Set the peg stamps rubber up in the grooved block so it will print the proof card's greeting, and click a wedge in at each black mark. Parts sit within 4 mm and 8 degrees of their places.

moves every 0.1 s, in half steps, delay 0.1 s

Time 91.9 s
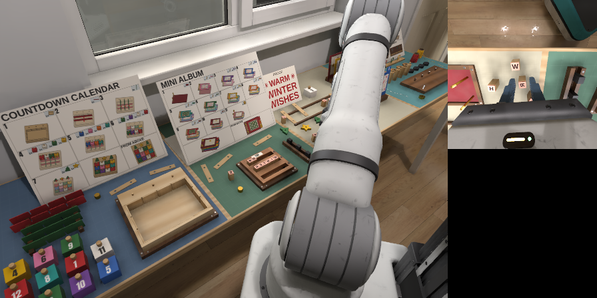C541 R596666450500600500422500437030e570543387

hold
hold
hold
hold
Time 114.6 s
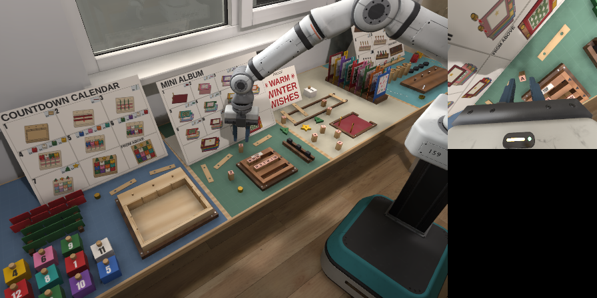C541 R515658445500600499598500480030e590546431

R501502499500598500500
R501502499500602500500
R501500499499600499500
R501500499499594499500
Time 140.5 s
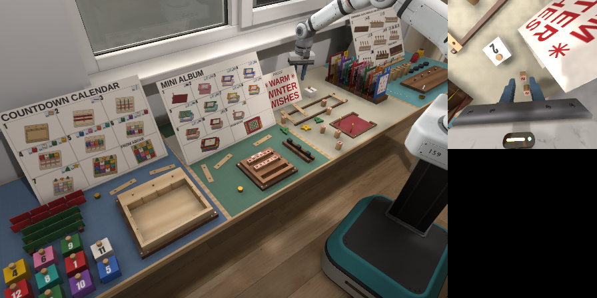C541 R588658559500600500400500496030e630550492

R499526499
R500524500
R500520500
R500516500
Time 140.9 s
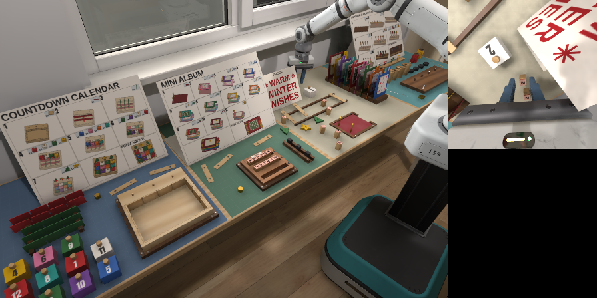C541 R588663559500600500400500496030e629553493

R500510500
R500506500
hold
hold
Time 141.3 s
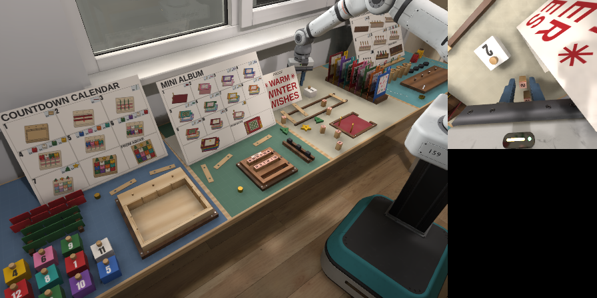C541 R588666559500600500400500496030e629555494

R500500500500500500477
hold
hold
hold
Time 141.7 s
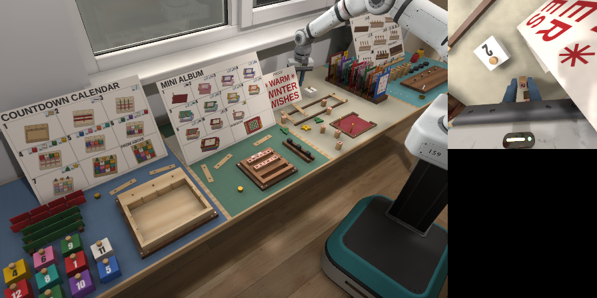C541 R588666559500600500400500496017e629555494

hold
hold
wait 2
R500482500
R500458497
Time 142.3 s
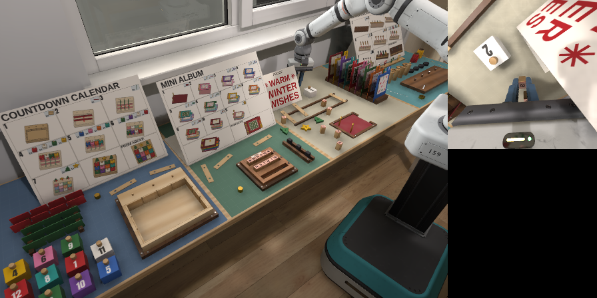C541 R588666559500600500400500496015e629555494

R500424492500498500500
R500394480500492500500
R500372450499482499500
R501366418499472499500
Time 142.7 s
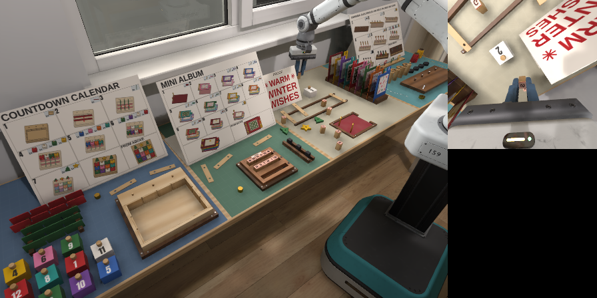C541 R588647556500600501400500492015e631544490

R497370388499460499500
R496386369499452499500
R492420359499448499500
R487452357497448500500
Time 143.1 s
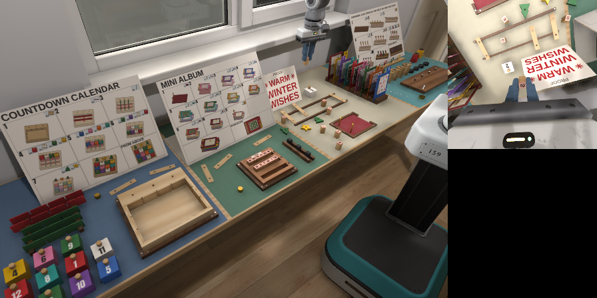C541 R587621531500600501408500462015e636517471

R480480359497448500500
R476494360499448499500
R472500359499448499500
R468502361497448500500
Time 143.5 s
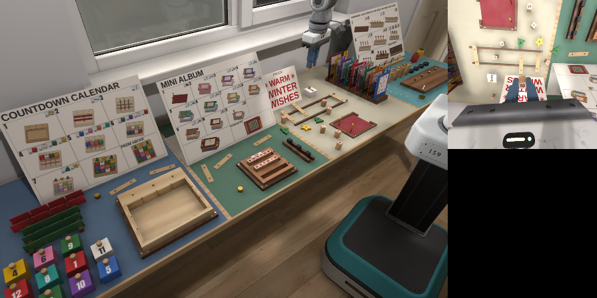C541 R583617501500600501429501429015e639504452

R461502362499448501500
R455506365500448500500
R448518367500448500500
R444534368497448500500
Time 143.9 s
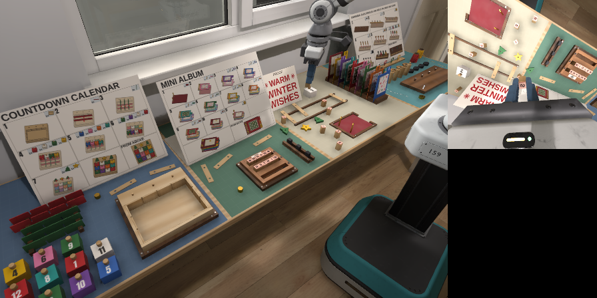C541 R574618471500600501461501408015e637499438

R440554370497448500500
R434568373499448501500
R428574375499448501500
R423576378499448501500
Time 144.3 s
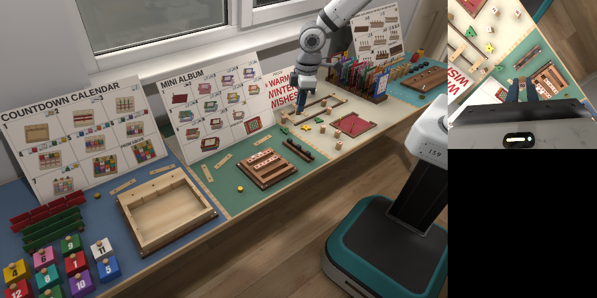C541 R561629444500600500500500400015e626503428

R417576381499448501500
R416576386499448501500
R419574397499452501500
R425566411499458501500
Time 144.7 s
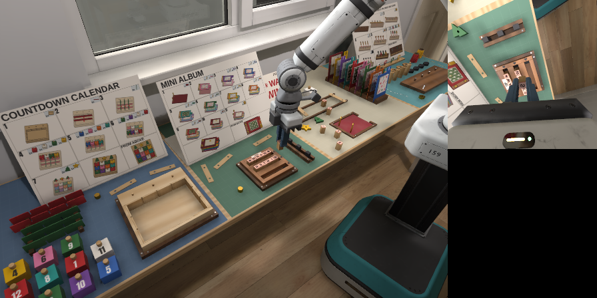C541 R543645419500600500537500407015e608516418

R444548437499470501500
R464532462499482501500
R483516483499490501500
hold
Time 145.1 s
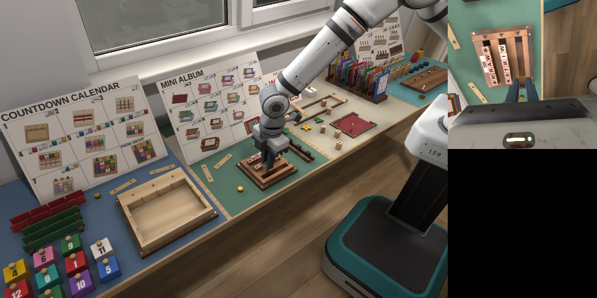C541 R533654407500600499555499416015e598529410

hold
R500500500
hold
R500508500
R500516500
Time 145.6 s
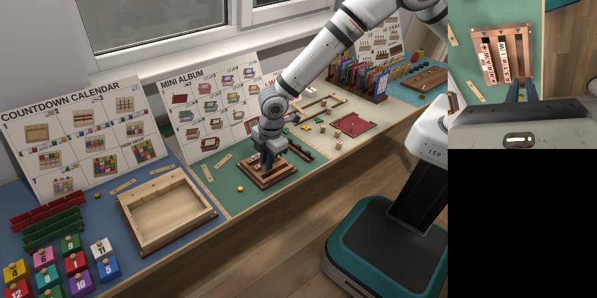C541 R533655407500600499556499417015e597529410

R499520501
R499522501
R500522500501500501500
R499522499
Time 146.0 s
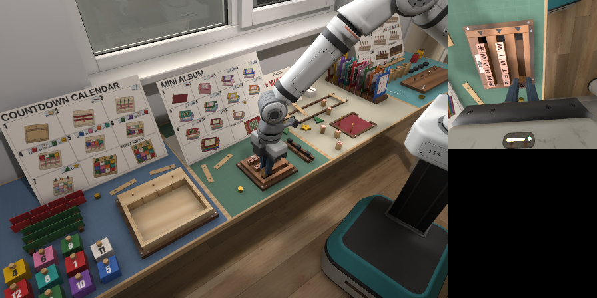C541 R532660407500600499556500417015e596532410

R499518499
R499514499
R499510499
hold
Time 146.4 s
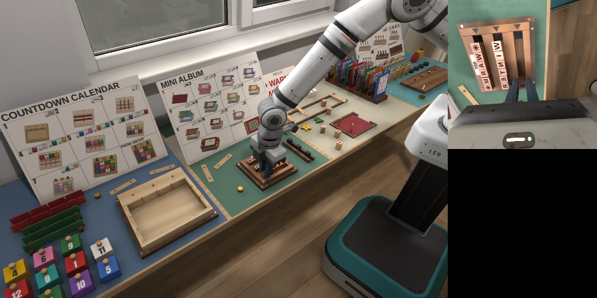C541 R532663407499600500556500417015e594535409

R500502500
hold
hold
R500500500500500500512
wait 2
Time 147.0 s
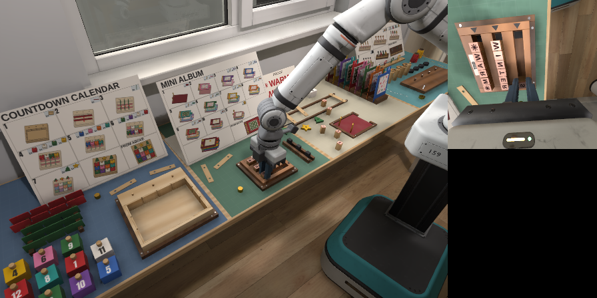C541 R532664407499600500556500417015e594535409

hold
hold
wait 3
R500482500
R503464503500502500500
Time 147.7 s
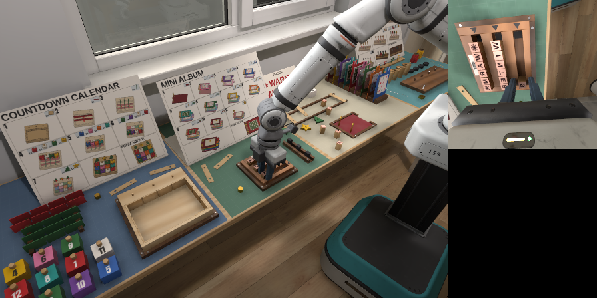C541 R532664407499600500556500417027e594535409

R512452514500506500500
R525450529500510500503
R545466554499520499500
R562486579499528499500
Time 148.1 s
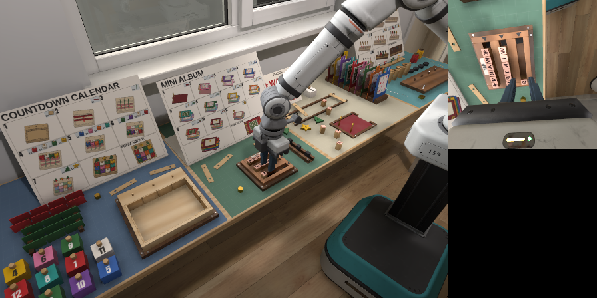C541 R535655410499600500552500415027e598528411

R577498596500534500500
R585500605501538499500
R588500607501538499500
R587500609501538499500
